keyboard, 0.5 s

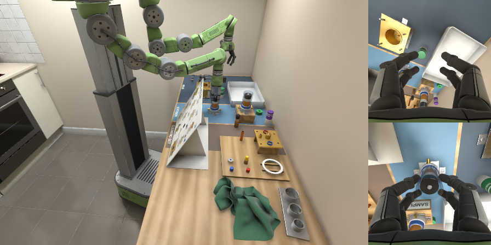R 187 578 1063, 0 100 0, 17 0 99, 36, tips 18 -26 146, 18 26 146, -18 26 146, -18 -26 146. L 278 450 1310, 0 100 0, 95 0 32, 45, tips 18 31 146, 18 -30 146, -18 -31 147, -18 32 146. Base. Camera 683, -1 59 81, 100 2 0

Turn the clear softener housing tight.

R> e18 x15
